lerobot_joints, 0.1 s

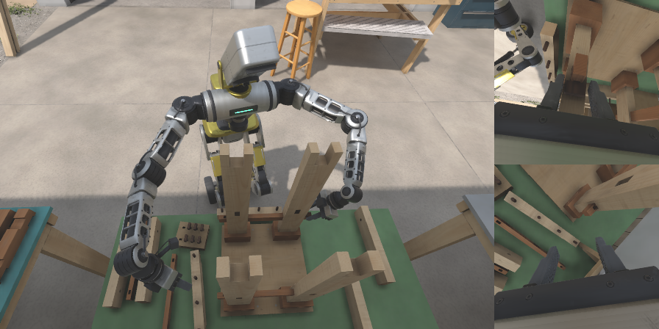R joints 83 36 -56 35 -97 91 -140, 623 -361 392, 21 35 -91, 65 65 40, 59. L joints 88 43 -111 73 133 -64 89, 493 178 262, -15 -55 -82, 96 -26 0, 39. Torso joints 247. Base. Camera 791 -224 1194, -54 20 -82, 30 95 3
{"right_j1.pos": 83.1, "right_j2.pos": 36.3, "right_j3.pos": -55.8, "right_j4.pos": 34.8, "right_j5.pos": -96.8, "right_j6.pos": 91.3, "right_j7.pos": -139.8, "right_grip.pos": 54, "left_j1.pos": 88.1, "left_j2.pos": 42.7, "left_j3.pos": -110.6, "left_j4.pos": 73.5, "left_j5.pos": 133.2, "left_j6.pos": -64.0, "left_j7.pos": 89.0, "left_grip.pos": 35, "t1.pos": 247.2, "forward.pos": 0.0, "left.pos": 0.0, "turn_left.pos": 0.0}

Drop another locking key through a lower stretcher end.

{"right_j1.pos": 83.1, "right_j2.pos": 36.3, "right_j3.pos": -55.7, "right_j4.pos": 34.9, "right_j5.pos": -96.8, "right_j6.pos": 91.2, "right_j7.pos": -139.7, "right_grip.pos": 54, "left_j1.pos": 88.8, "left_j2.pos": 43.4, "left_j3.pos": -110.3, "left_j4.pos": 73.6, "left_j5.pos": 133.1, "left_j6.pos": -65.0, "left_j7.pos": 89.0, "left_grip.pos": 35, "t1.pos": 247.2, "forward.pos": 0.0, "left.pos": 0.0, "turn_left.pos": 0.0}
